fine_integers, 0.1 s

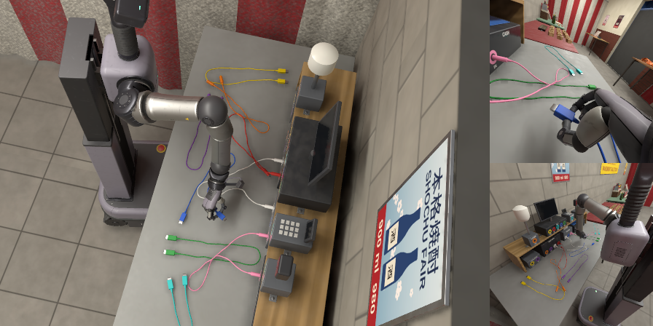R 355 -402 55, 34 -33 -88, -69 -72 0, 6, tips 15 25 90, 15 51 92, 5 38 53, -8 36 47. Base. Camera 324 -1004 1816, 6 42 -91, 100 0 7
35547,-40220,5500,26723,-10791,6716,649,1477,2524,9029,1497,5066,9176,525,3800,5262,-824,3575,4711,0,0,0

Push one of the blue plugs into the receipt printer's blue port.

41039,-39751,6003,29239,-4828,7138,0,1477,3224,8729,1597,4366,8776,527,3726,5317,-824,3586,4718,-1,-6,0
